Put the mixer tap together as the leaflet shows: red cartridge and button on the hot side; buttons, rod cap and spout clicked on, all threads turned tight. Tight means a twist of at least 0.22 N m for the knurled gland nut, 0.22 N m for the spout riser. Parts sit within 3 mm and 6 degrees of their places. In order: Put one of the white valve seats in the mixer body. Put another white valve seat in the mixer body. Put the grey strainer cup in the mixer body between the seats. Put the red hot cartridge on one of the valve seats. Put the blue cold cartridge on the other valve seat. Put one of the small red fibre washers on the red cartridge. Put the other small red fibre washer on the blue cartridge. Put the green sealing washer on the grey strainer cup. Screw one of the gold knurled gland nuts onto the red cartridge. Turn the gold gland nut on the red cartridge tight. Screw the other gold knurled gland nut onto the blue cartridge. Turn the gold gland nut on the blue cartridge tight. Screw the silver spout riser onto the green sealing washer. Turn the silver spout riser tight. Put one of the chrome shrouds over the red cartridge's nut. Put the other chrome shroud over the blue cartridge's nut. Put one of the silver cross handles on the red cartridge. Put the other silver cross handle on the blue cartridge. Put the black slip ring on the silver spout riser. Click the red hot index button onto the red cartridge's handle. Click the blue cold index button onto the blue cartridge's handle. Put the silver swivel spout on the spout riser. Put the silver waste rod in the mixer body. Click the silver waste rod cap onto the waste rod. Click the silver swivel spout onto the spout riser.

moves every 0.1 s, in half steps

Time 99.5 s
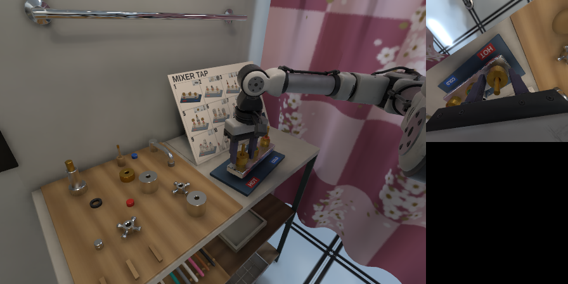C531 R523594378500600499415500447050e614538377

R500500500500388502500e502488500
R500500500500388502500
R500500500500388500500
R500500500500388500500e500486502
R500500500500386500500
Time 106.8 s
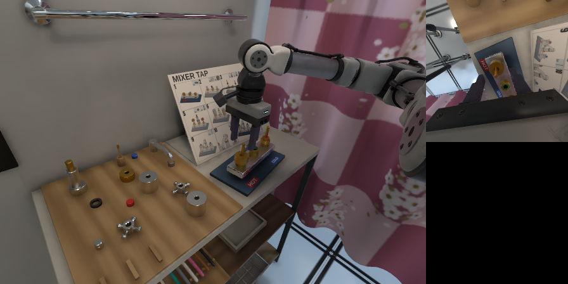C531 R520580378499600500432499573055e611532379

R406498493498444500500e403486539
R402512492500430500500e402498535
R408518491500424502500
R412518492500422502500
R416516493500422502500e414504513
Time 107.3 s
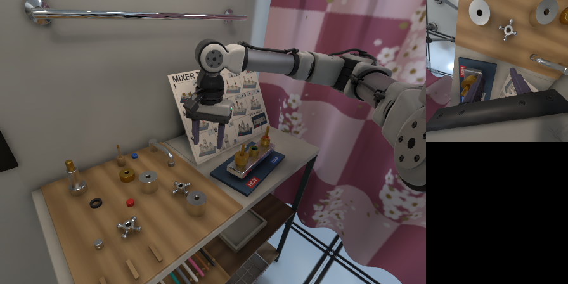C531 R496582376500600499402500519055e586532387

R420516491500424500500e415498509
R422516494500424500500e420502504
R422516494500422502500e425510500
R420514493500422502500e425504496
R420518491500422500500e422506494
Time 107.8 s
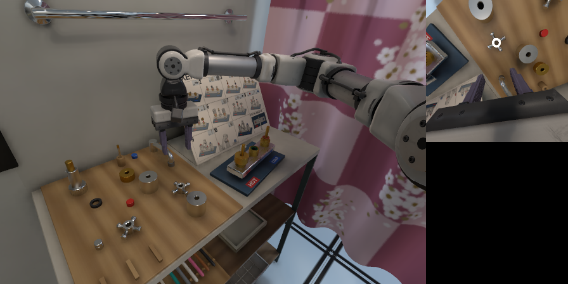C531 R474586374500600499413500450055e564533388

R418516493500422500500e419500489
R416518493500424502500e417502485
R412516494500424502500e417504479
R410524492500424502500e413508474
R414536492500432502500
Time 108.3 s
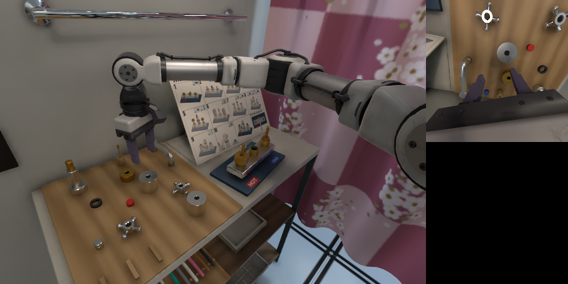C531 R453590372501600499460500408055e541533383

R426548494500446500500
R454546498500470500500e456534476
R480542498e482534487
R494526499e499518496
Re502504500
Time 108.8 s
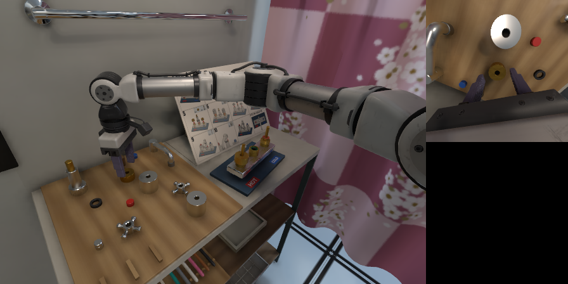C531 R440601371501600499492499400055e530540378

hold
hold
hold
hold
R500516500
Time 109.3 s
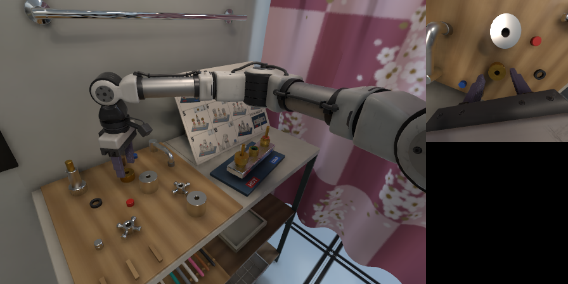C531 R440601371501600500491500400055e530540378

R500530500
R498536500
R498528500
R500516498
hold
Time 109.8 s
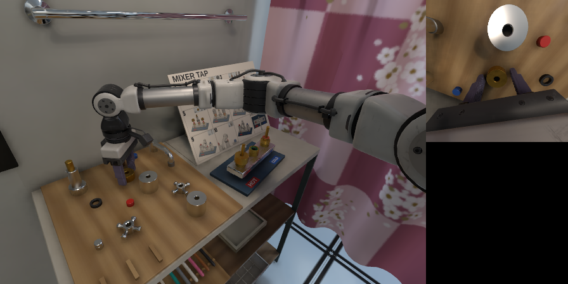C531 R440608371501600500491500400055e530544377

hold
R500500500
R500500500500500500460
R500500500500500500460
R500500500500500500460
R500500500500500500460
R500500500500500500490
R500500500500500500490
R500496500500500500490
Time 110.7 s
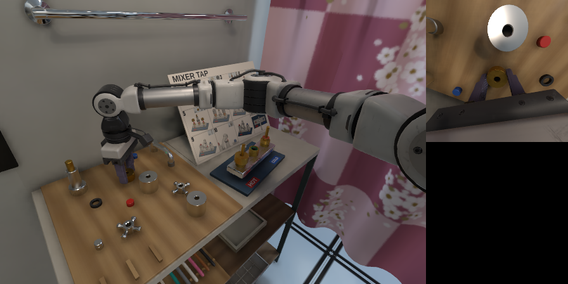C531 R440608371501600500491500400040e530544377

R502476500
R506452503500496500500
R524432511500480500500e525464517
R546424517500464500500e544454526
R569430525498452502500e567460533
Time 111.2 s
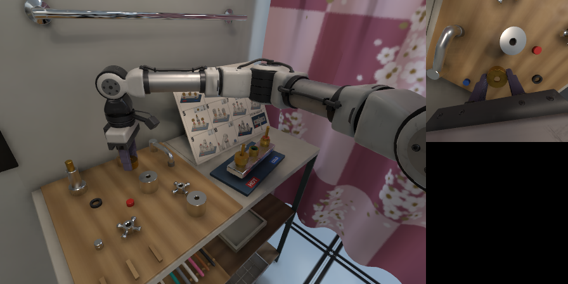C531 R445595373500600500505500400040e535537381

R588446530498444500500
R599462535498436500500
R604476533498432500500e605490523
R605480536498430500500e607490518
R605482536500428500500e602492511
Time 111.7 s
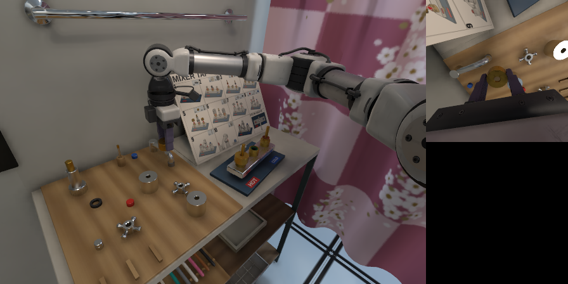C531 R471585382500600500559500419040e561532388

R607484536500426498500e607494503
R605480538498424500500e606492497
R605482536498424500500e605492491
R605484536498424500500e603496484
R605480536500426500500e602490478
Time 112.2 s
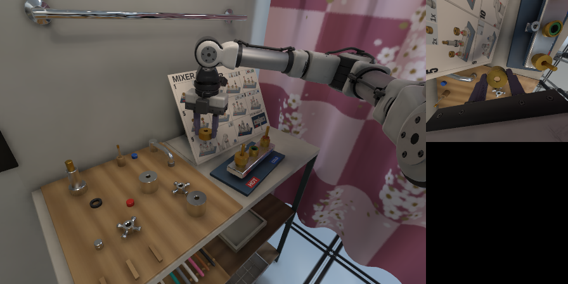C531 R499581391500600500597500476040e589531386

R605482536500428500500
R605484536500430500500
R603482537498432500500
R604482533498436498500e583494460
R604482533500442500500e579492456
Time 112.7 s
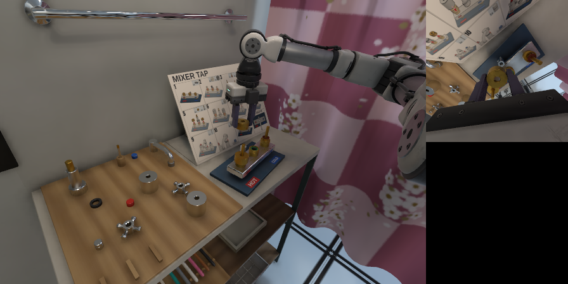C531 R524577400500600500594500533040e614531377

R597488534500454500500e571496456
R588496530500466500500e561502458
R565504522500482500500
R540512514500494500500
R517514505
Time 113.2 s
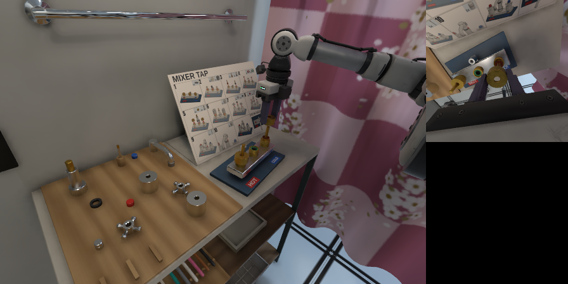C531 R546576407499600500580500561040e628531368

R506508503
hold
hold
hold
R498510500
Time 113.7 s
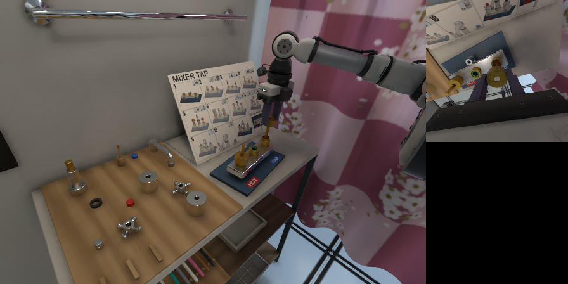C531 R548577408500600501579500561040e628532367

R498522502
R498528502
R500528502
R500520502
R500516500
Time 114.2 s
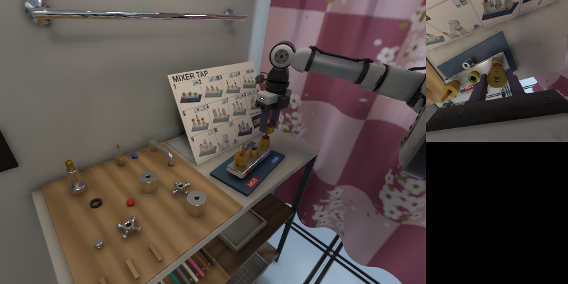C531 R547584408500600501579500561040e628536367

R500520500
R500526500
R500530500
R500532498e500512498
R500528500e502504498
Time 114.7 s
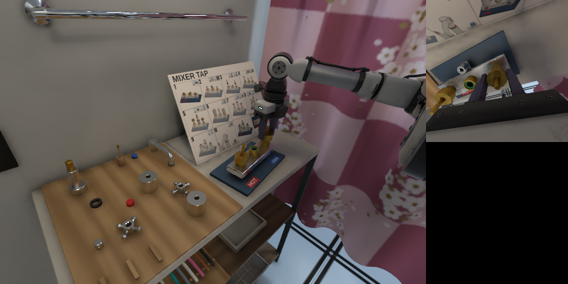C531 R547591408500600500579500561040e628539367

R500518500500506500500e500504500
R500508500500542500500
R500504500500582500500
R500504500500604498500
R500504498500608498500e498510500
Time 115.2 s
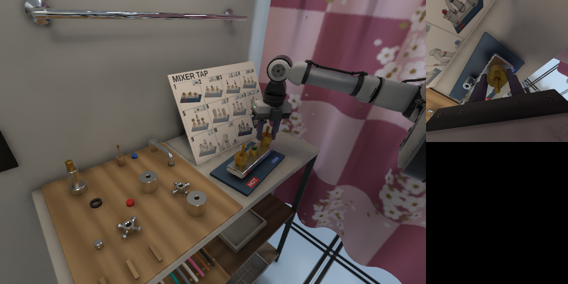C531 R547593408500600501600500506040e628542366

R500504498500606498500
R500504498500606498500
R500504498500608498500e496516499
R500504498500608498500
R500504498500606498500e496516499
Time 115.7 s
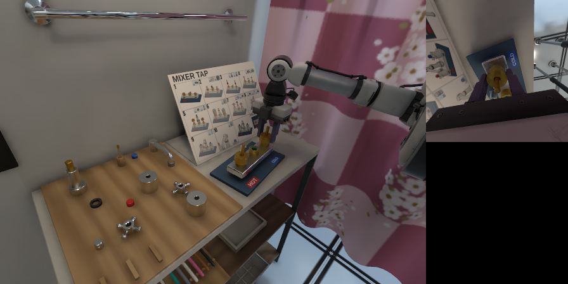C531 R548593408500600501561501421040e628545366

R500504498498606498500
R500504498498608500500e498508500
R500504498498608500500e504478503
R500504498498606498500
R500504498500606498500e500502500
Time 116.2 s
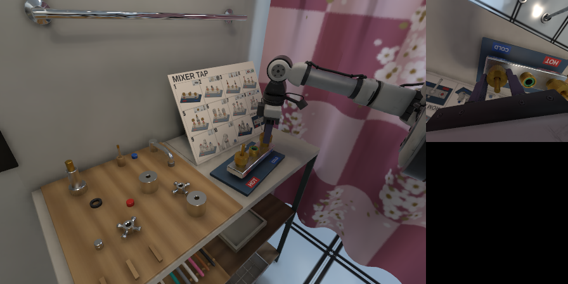C531 R548593408500600500469500405040e628545366

R498504498500608500500
R498504498500608500500e498514498
R498504498500606500500e498506500
R498504498500606498500e504484501
R498504498500606498500e504486501
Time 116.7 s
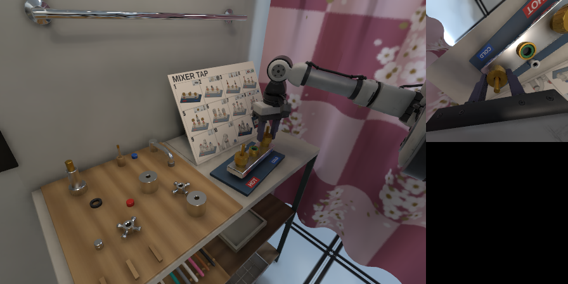C531 R548593408500600500404500472040e628546366

R498504498500606498500
R498504498500606500500e496514499
R498504498500606500500
R498504498500606498500
R498504500498608500500e498498502
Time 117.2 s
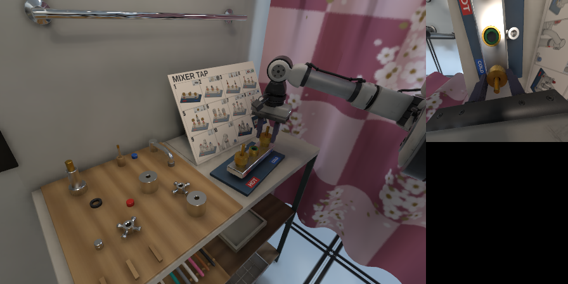C531 R547593408499600500423499564040e627548366

R498504500498608500500e504478503
R498504500500606498500
R500504500500606498500e498508500
R500504500500598500500
R500504500500562500500
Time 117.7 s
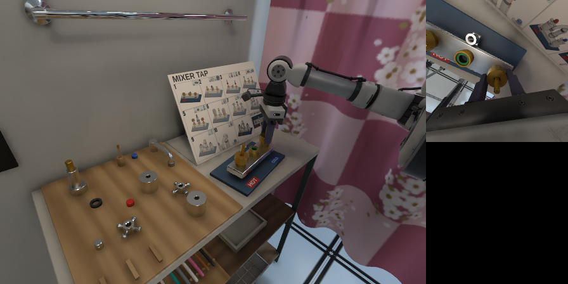C531 R547593408499600501504499600040e627547366

R498504500500524500500
hold
hold
R500504498500500500510
hold
hold
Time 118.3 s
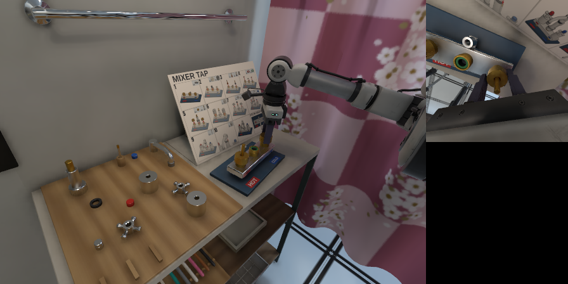C531 R547593408499600501509499600042e627548366

hold
R500500502500492500500
R500500500500454500500e502486502
R500500500500414500500
R502498500498392500500
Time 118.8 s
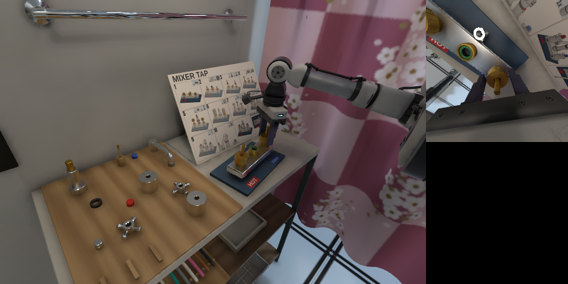C531 R547594408500600500467499594050e628547366

R502500500498388502500e502484502
R500500500500388502500
R500500500500388502500e504482501
R500500500500388500500
R500500500500388500500
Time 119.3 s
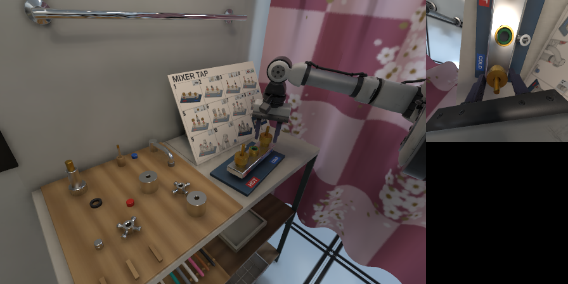C531 R547594408500600500402500520050e628542366

R500500498498388502500e502484502
R500500500498388502500
R502500500500388500500
R500500500500388500500e500488502
R500500500500388502500
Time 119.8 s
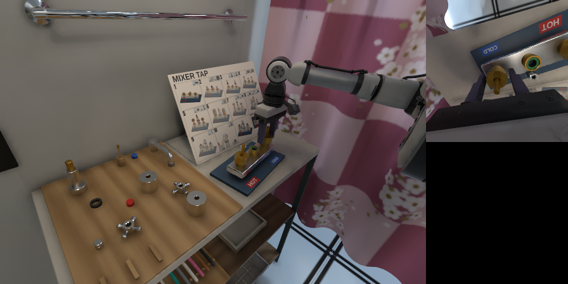C531 R548594408501600500425500433050e628539367

R500500500500388502500e504486499
R500500500500388500500
R500500500500388500500
R500500500500388502500e498490502
R500500500500388502500
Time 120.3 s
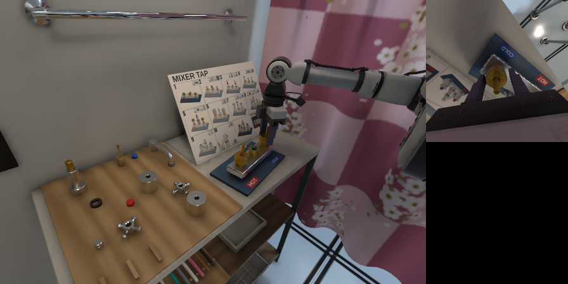C531 R548594408500600500529500404050e629537367

R500500500500388500500
R500500500500388500500e502490500
R500500502500388500500
R500500500500388502500e500490500
R500500500498388502500
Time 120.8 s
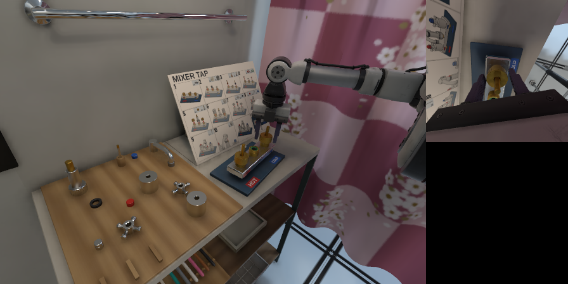C531 R547594408500600500597500476050e629534367

R502500500500396500500
R500500500500434500500
R500500500500474500500
R500500500
hold
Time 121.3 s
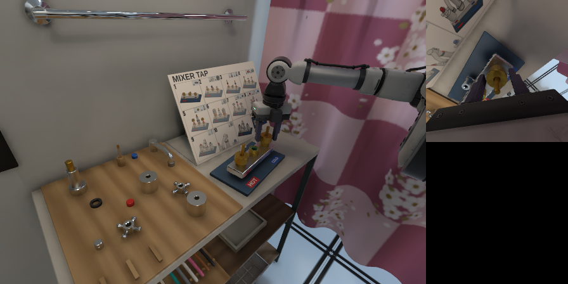C531 R548594408500600501599500516050e629534367

R500500500500502500460
R500500500500500500460
R500500500500500500460
hold
R500500500500500500460
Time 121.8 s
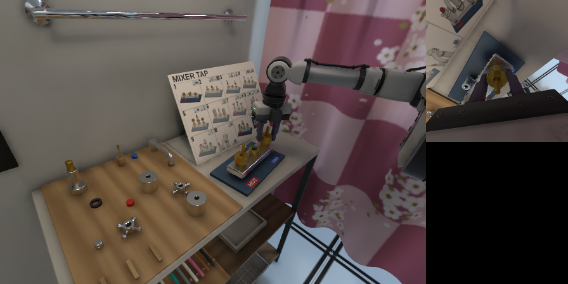C531 R548594408500600501599500516040e629534367

R500500500500500500490
R500500500500508500490
R500500500500546500490e498496502
R500500500500588500500
R500500500500608500500e502504498
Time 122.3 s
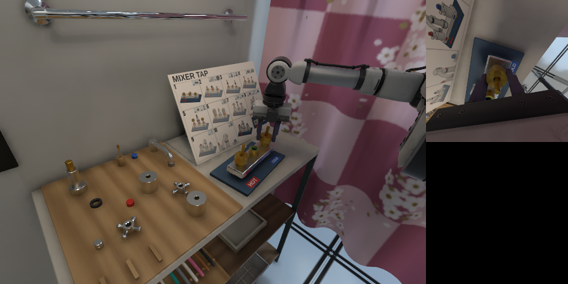C531 R547594408500600500596500473040e629534367

R500500500500612498500
R500500500500614498500
R500500500500614498500e500506500
R500500500500612498500
R502500500500612498500e500502500
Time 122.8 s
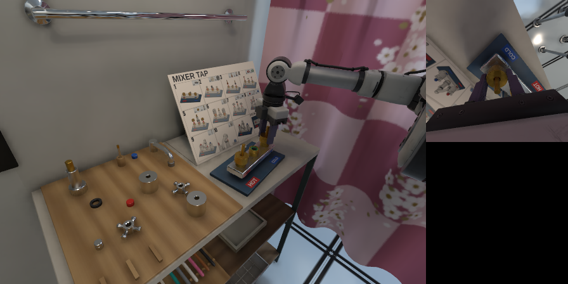C531 R547594408500600500526500404040e628536367

R502500498500612498500
R500500498500614498500
R500500498500614498500e496510501
R500500498500612498500
R500500498500612498500e500510498
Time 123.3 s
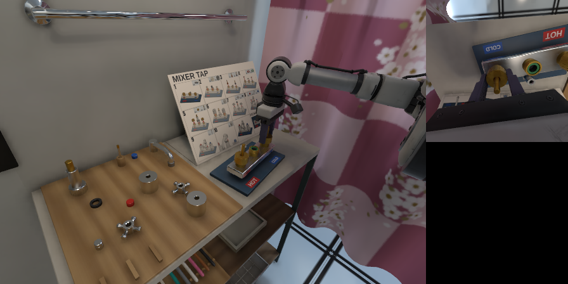C531 R547594408500600500438500422040e628539367

R500500498500612498500
R500500498500612498500e502506498
R500500498500614498500
R500500498500614498500
R500500498500612498500e500510498
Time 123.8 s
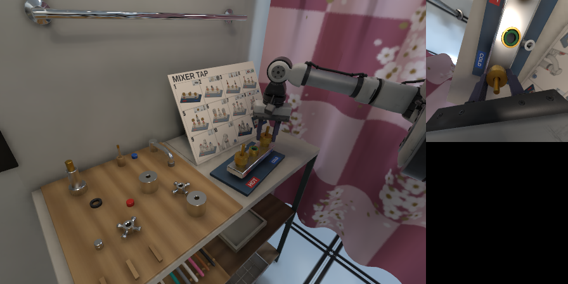C531 R548594408499600500403499524040e628543366

R500500498500612498500
R500500498500612498500
R498500498500612498500e496516499
R498500498500612498500e498510500
R498500498500614500500
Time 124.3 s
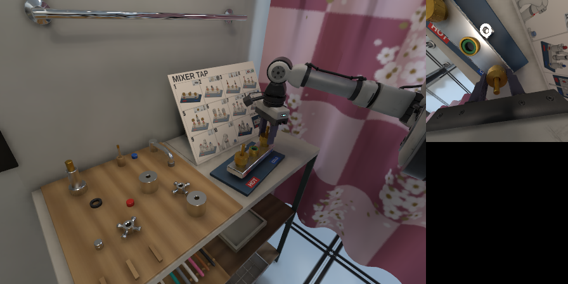C531 R548594408500600501461499592040e628546366

R498500498500606500500e496516499
R498500498500566500500
R498500500500524500500
hold
hold
R498500500500500500510
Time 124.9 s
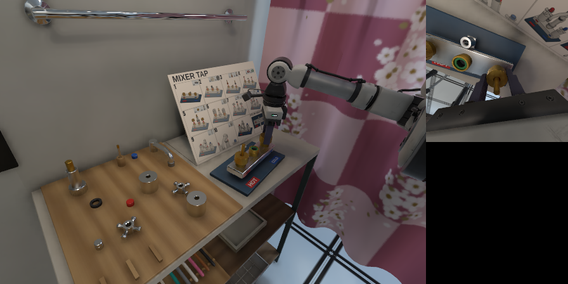C531 R548594408500600500511500599040e627548366

hold
hold
hold
R500500500500492500500
R500500500500456500500
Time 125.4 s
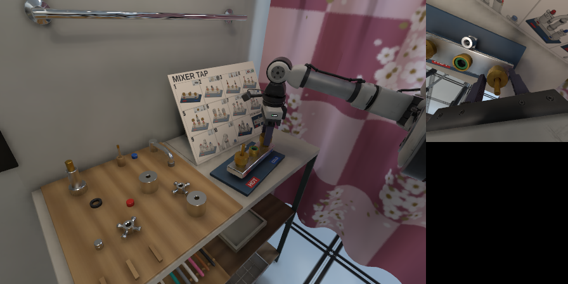C531 R547594408500600500506500600050e627548366

R500500500500420502500e504484501
R500500500498400502500
R502500500498398500500
R500500500500396500500e502484502
R500500500500396502500
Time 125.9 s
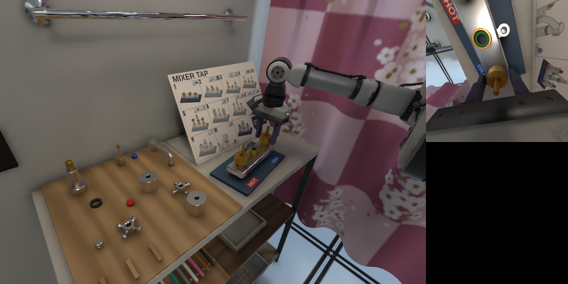C531 R547594408500600500424500565050e628544366

R500500498500396502500e502486500
R500500500500398502500
R500500500500398500500e502484502
R500500500500398500500
R500500500500396500500
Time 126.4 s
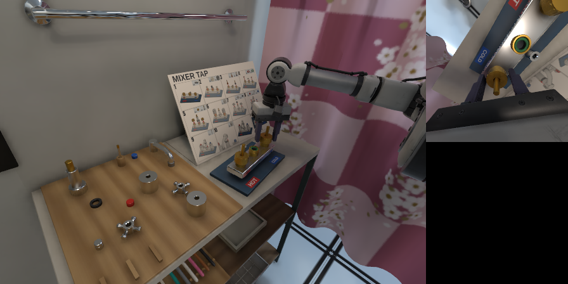C531 R547594408500600500403500477050e628541366

R500498500498396502500e500488502
R500500500498396500500
R500500500500398500500e500488502
R500500500500398502500
R502500500500396502500e504488499
